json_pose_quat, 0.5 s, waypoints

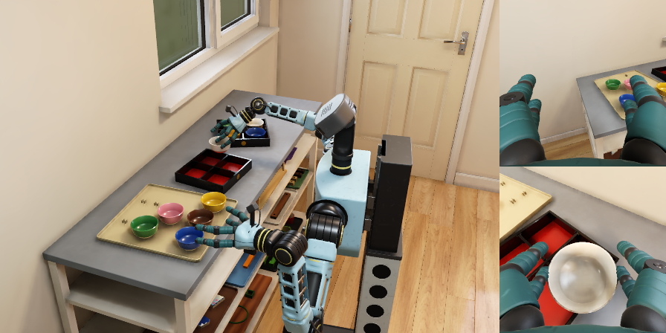R 596 -470 948, 72 38 -58, 47 -89 0, 85, tips 18 -50 131, 19 50 131, -19 52 131, -19 -52 131. L 342 378 1131, 94 -32 -7, -33 -93 -14, 112, tips 19 66 131, 19 -66 131, -19 -66 131, -19 66 131. Base. Camera -5 1436 1928, 21 -85 -49, -97 -24 0
{"right": {"position": [0.596, -0.470, 0.948], "rotation": [0.111, -0.863, -0.212, -0.444], "gripper": 0.085, "thumb": [0.018, -0.050, 0.131], "index": [0.019, 0.050, 0.131], "middle": [-0.019, 0.052, 0.131], "ring": [-0.019, -0.052, 0.131]}, "left": {"position": [0.342, 0.378, 1.131], "rotation": [0.062, 0.712, -0.171, 0.678], "gripper": 0.112, "thumb": [0.019, 0.066, 0.131], "index": [0.019, -0.066, 0.131], "middle": [-0.019, -0.066, 0.131], "ring": [-0.019, 0.066, 0.131]}, "base": [0.000, 0.000, 0.000]}

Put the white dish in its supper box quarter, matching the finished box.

{"right": {"position": [0.632, -0.447, 0.926], "rotation": [0.114, -0.862, -0.216, -0.443], "gripper": 0.084, "middle": [-0.019, 0.033, 0.132], "ring": [-0.019, -0.032, 0.132]}, "left": {"rotation": [0.062, 0.711, -0.171, 0.679]}}
